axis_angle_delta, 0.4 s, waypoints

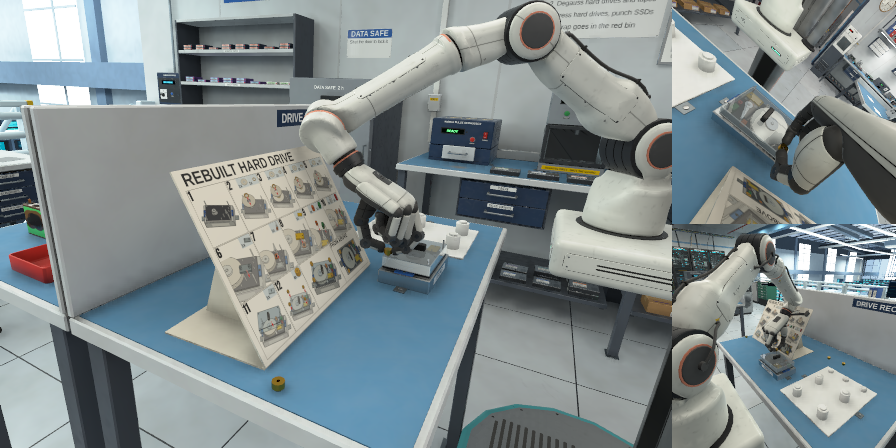R 485 314 54, -4 0 -100, -99 -16 4, 3, tips 27 49 154, 25 84 157, 9 64 89, -15 61 79, -31 60 72. Base. Camera 218 1053 369, 45 -84 -31, -88 -48 4

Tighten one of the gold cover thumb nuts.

position: -0.1 -0.3 -0.1; rotation: 0.00 -0.02 1.00 38.0; gripper: 0.9; thumb: 0.0 -0.4 0.0; index: 0.0 0.2 -0.1; middle: 0.0 0.0 0.0; ring: 0.0 0.0 -0.1; little: 0.1 0.0 0.0
